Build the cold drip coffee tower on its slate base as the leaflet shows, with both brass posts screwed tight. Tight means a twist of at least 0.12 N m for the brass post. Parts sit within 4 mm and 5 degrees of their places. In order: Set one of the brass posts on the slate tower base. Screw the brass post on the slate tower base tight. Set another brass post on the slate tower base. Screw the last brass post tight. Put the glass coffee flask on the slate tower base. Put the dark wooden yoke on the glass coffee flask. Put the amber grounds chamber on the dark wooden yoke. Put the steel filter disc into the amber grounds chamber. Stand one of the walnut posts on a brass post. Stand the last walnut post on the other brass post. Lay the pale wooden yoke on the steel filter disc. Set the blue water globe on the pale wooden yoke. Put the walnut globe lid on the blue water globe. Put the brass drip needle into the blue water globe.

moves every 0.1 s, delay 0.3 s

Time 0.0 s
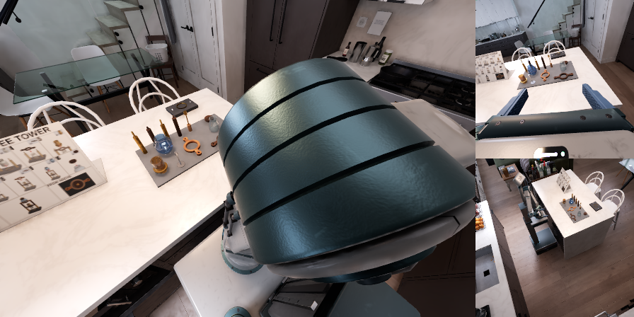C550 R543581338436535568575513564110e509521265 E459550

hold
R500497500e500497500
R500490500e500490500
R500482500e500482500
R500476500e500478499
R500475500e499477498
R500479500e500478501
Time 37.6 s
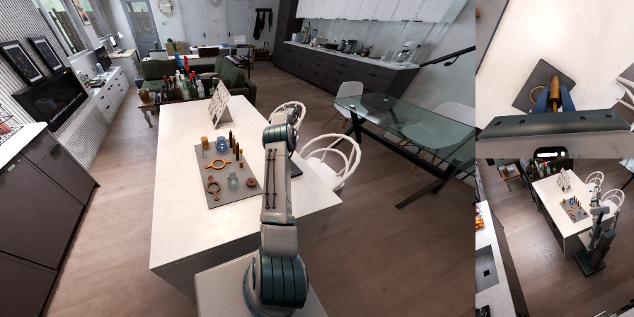C542 R565655441499600499554501584021e533579361 E481542

hold
R501501500500500500500
R501501500
hold
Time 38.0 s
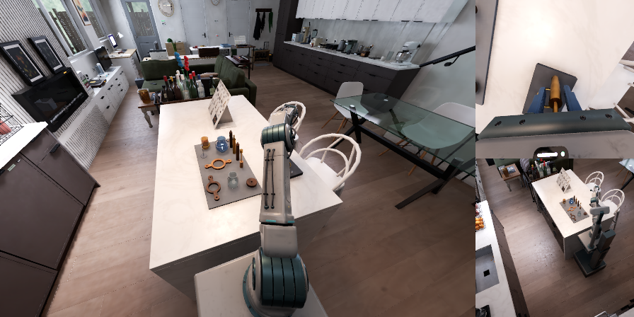C542 R565654441499600500569501573035e533579361 E481542

hold
hold
R500500500500478499500
R500500500500455499500
R500500500499444500500
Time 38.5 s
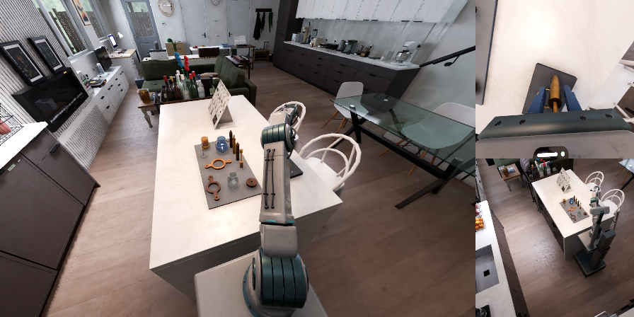C542 R565655441499600500569501573035e533579361 E481542

R501500499499443500500
R501500500500443500500
R500499500500444500500
R500500499499444500500
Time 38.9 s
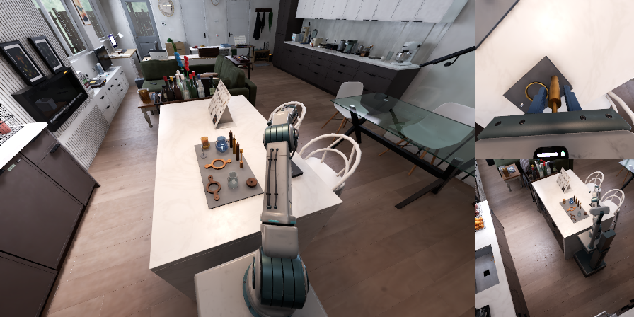C542 R565655441499600499515501599035e534579361 E481542

R500500500499443500500
R501500500500443500500
R500500500500443500500
R501500499499444500500
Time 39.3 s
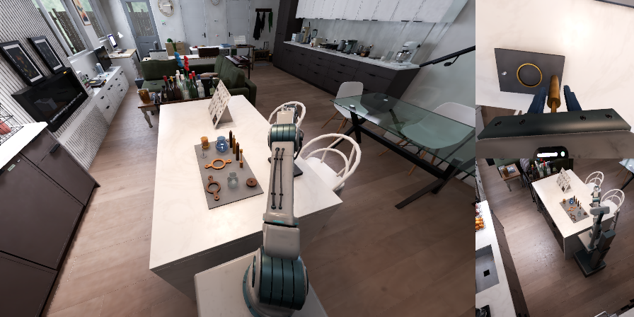C542 R565655441499600499438500579035e538578360 E481542

R500500500499444500500
R500500500500443500500
R500500500500443500500
R500500500500443500500
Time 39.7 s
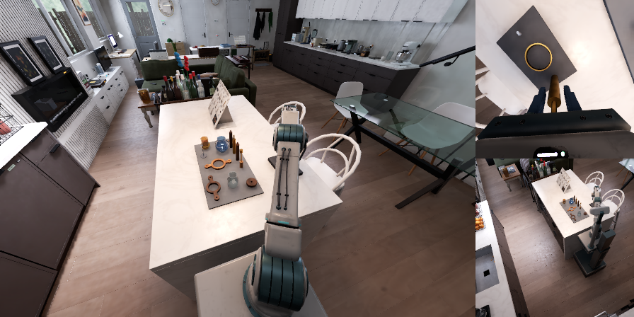C542 R565655441499600499402499519035e541577359 E481542

R500500500500444500500
R500500500500444500500
R500499500499443500500
R500500500499443500500
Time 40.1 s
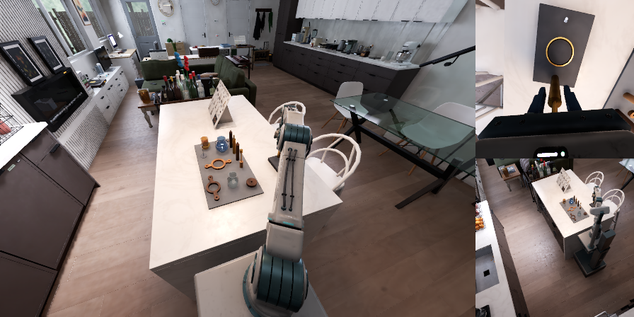C542 R565655441499600500426499433035e545577358 E481542

R500501500500444500500
R500501499500444500500
R501500499500443500500
R500500500499443500500
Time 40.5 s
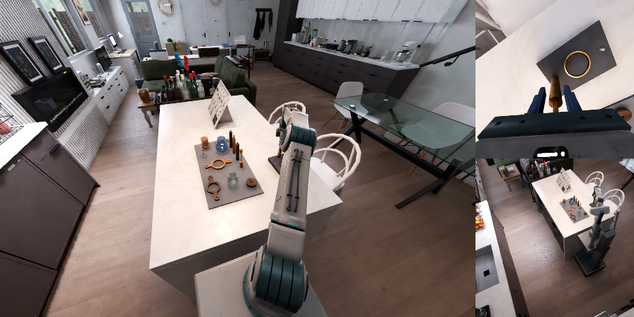C542 R565654442499600499488499401035e548578357 E481542

R500500500499445500500
R500500500500452500500
R500500500500462500500
R500500500500478500500
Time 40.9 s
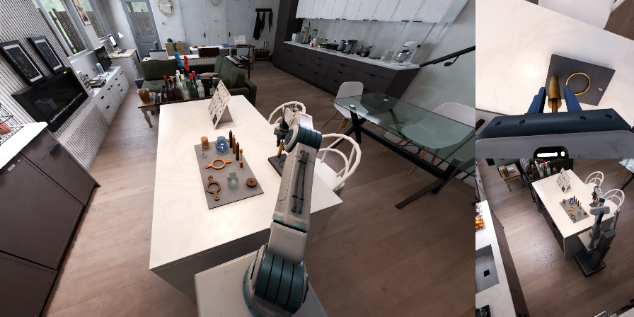C542 R565655441499600499571500430035e552578356 E481542

hold
hold
R500499500500501500464
hold
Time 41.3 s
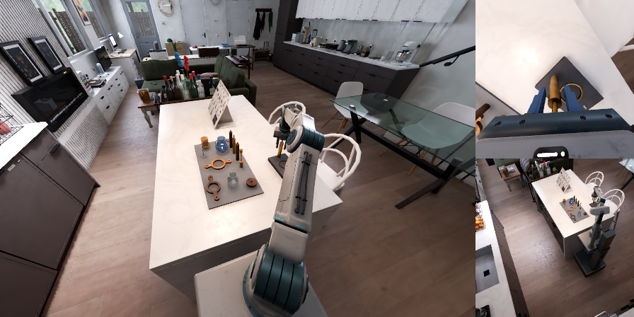C542 R565655441499600499595500468035e554579356 E481542

R500500500
hold
R500500500500504500500
R500500500500522500500
R500500500500542500500
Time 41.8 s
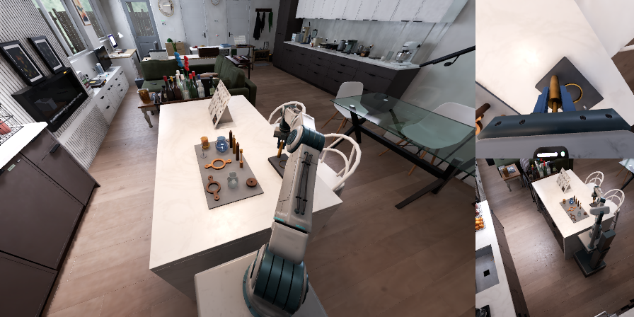C542 R565655441499600500595501468021e554579356 E481542

R500500500501553499500
R500499500501556499500
R500499500500556499500
R500499500500556499500
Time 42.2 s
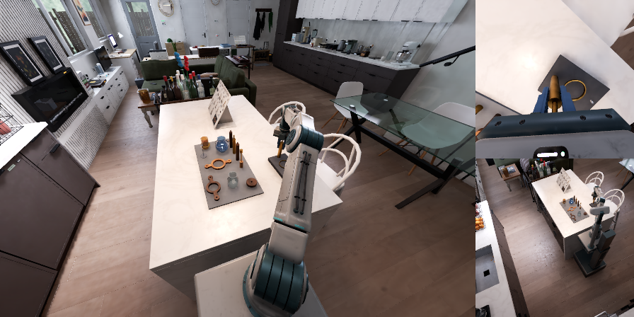C542 R565655441499600500581501441021e553579356 E481542

R500499500501556499500
R500499500501556499500
R500499500500556499500
R500499500500556499500
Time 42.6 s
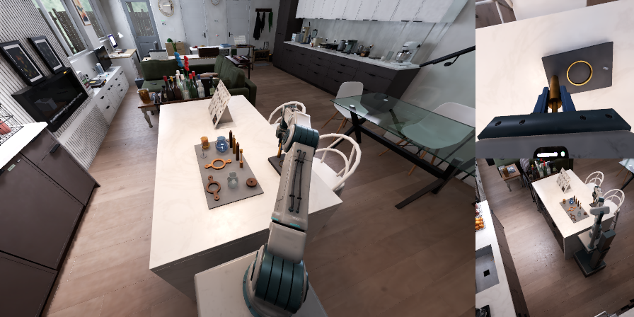C542 R565655441499600499514500401021e550578357 E481542

R500499501501556499500
R501498501500556499500
R501498501500556499500
R501498501501556499500
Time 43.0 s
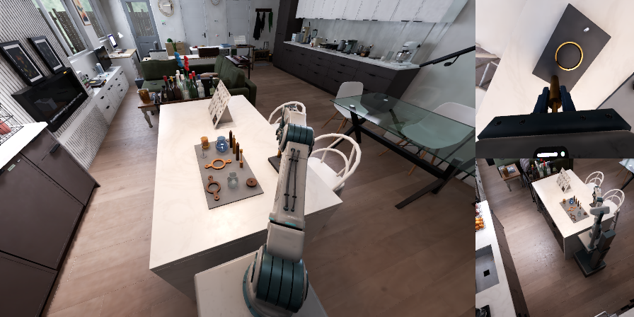C542 R565655441499600499438499422021e546577357 E481542

R501498501500556499500
R501498501500556499500
R501498501500556499500
R501498501500556499500
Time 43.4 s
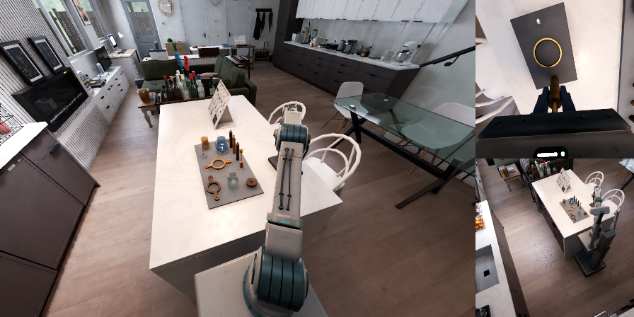C542 R565655441499600499400499491021e543577358 E481542

R501498501500556499500
R501497501500556499500
R501497501500556499500
R501497501500556499500
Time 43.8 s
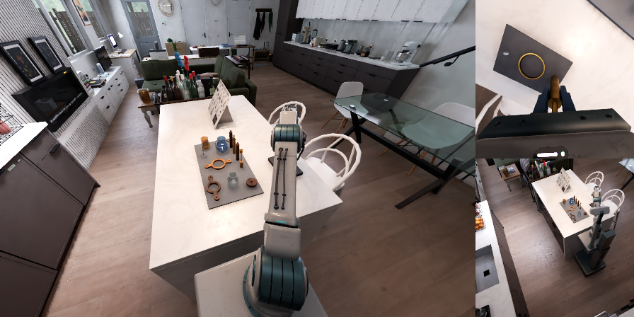C542 R565655441499600499424499565021e540578359 E481542

R501497500500556499500
R501497500500555499500
R501497500500548499500
R501497500500538499500
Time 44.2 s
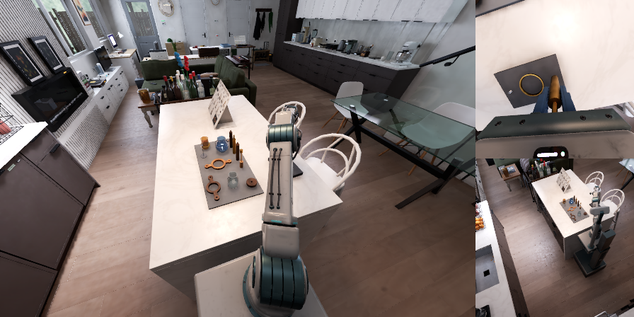C542 R565655441498600499485500599021e536578360 E481542

R501497500500525499500
R501497500500514499515
R501497500500506499514
hold
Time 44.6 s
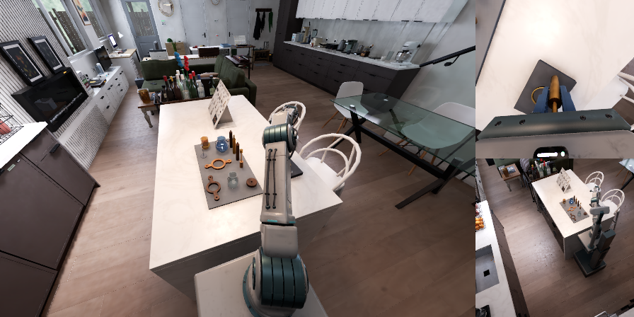C542 R565655441499600500559501581021e534579361 E481542

hold
hold
hold
hold
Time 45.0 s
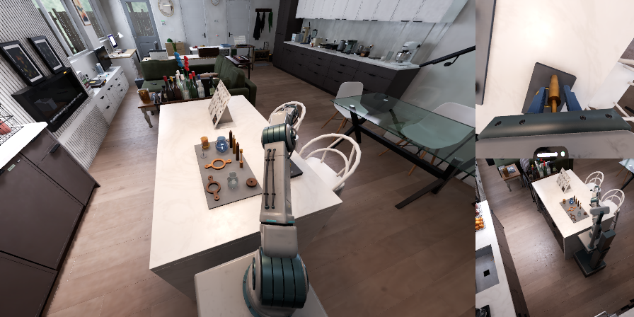C542 R565654442499600500569501572035e533579361 E481542

R500500500500477500500
R500500500500454500500
R501500499500444500500
R500500499499444500500
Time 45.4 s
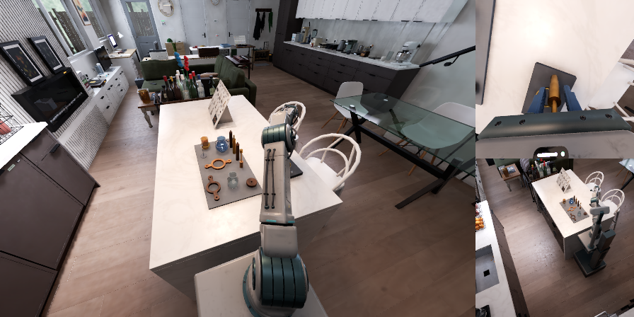C542 R565655441500600500569501572035e533579361 E481542

R499500500499443500500
R500500500499443500500
R500500500500443500500
R500500500500444500500
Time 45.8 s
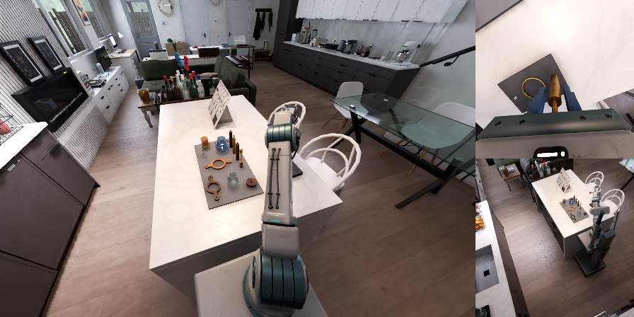C542 R565655441499600499494501600035e536578360 E481542

R500500500500444500500
R500499500499443500500
R500500500499443500500
R500500500500443500500
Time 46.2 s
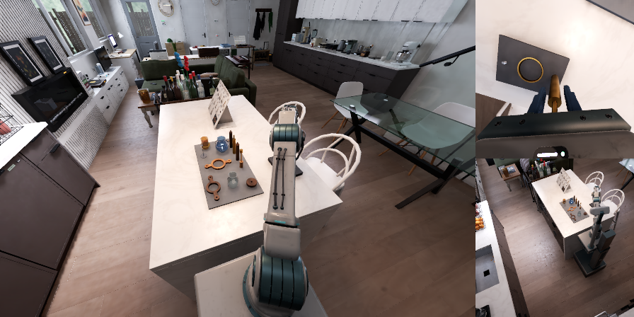C542 R565655441499600500423500564035e539577359 E481542

R500500500500444500500
R500499499500444500500
R500500500499443500500
R500500500499443500500
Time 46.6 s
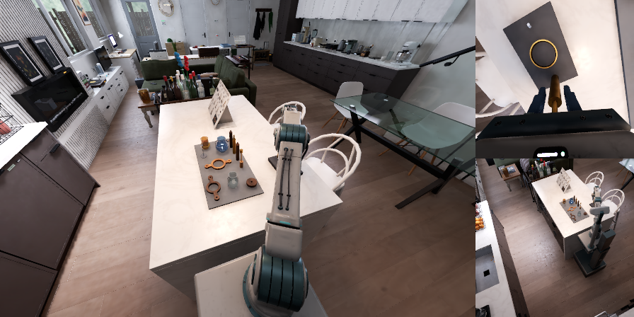C542 R565655441499600500401499488035e543577358 E481542

R500501500500444500500
R500500500500444500500
R500500500500443500500
R500500500500443500500
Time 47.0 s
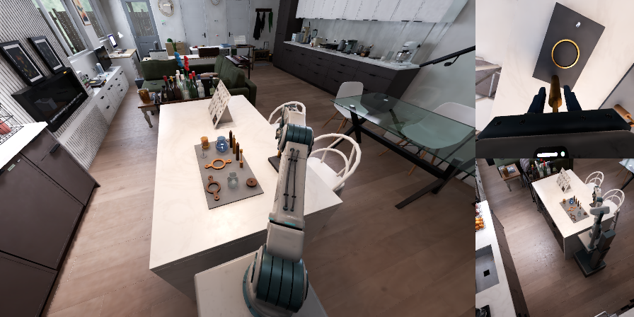C542 R565655441499600499441499419035e546577357 E481542

R500501499500443500500
R500500499500444500500
R500500500499444500500
R500500500499445500500
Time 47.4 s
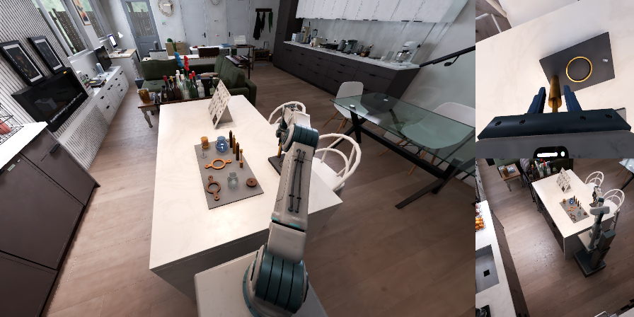C542 R565655441499600500508500400035e550577356 E481542

R500501500500452500500
R500500500500462500500
R500500500500478500500
hold
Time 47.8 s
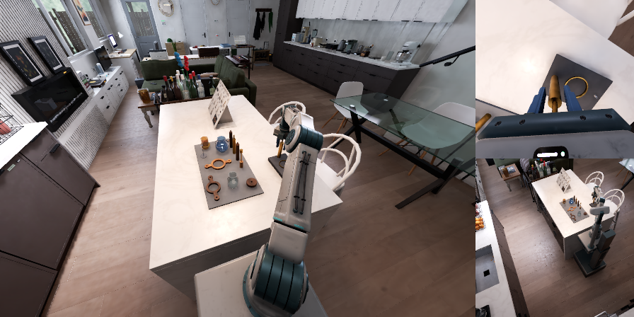C542 R565655441499600499583500444035e553579356 E481542

hold
R500499500500500500464
hold
hold
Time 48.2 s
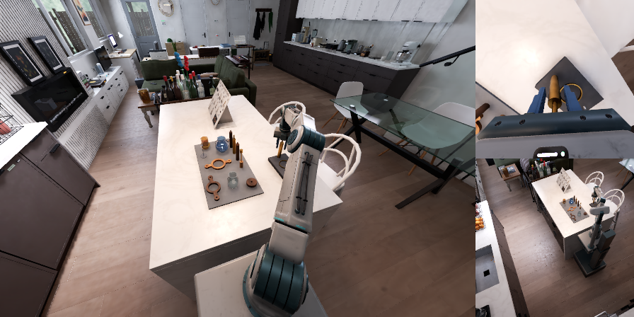C542 R565655441499600500595501468035e554579356 E481542

hold
R500500500500504500500
R500500500500523500500
R500500500500543499500
